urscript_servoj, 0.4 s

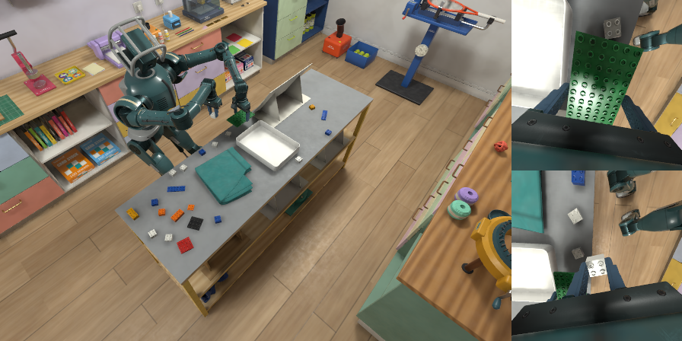R joints 102 5 -93 98 -79 86 11, 362 69 969, 1 1 -100, -99 15 -1, 30. L joints 101 38 -109 93 99 -78 -63, 495 183 898, -1 0 -100, -90 43 1, 94. Torso joints 350. Base. Camera 978 -1088 2114, -18 58 -80, 95 30 1
servoj([1.7838, 0.0799, -1.6153, 1.7069, -1.3754, 1.5030, 0.1983]) # right
rq_move(184) # right
servoj([1.7697, 0.6598, -1.9093, 1.6196, 1.7302, -1.3552, -1.1017]) # left
rq_move(36) # left
set_torso([0.350])
set_base([0.000, 0.000, 0.0000])

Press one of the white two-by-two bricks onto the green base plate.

rq_move(203) # right
servoj([1.7331, 0.6598, -1.9183, 1.6211, 1.7000, -1.3222, -1.0946]) # left
rq_move(56) # left
set_base([0.000, 0.000, 0.0001])
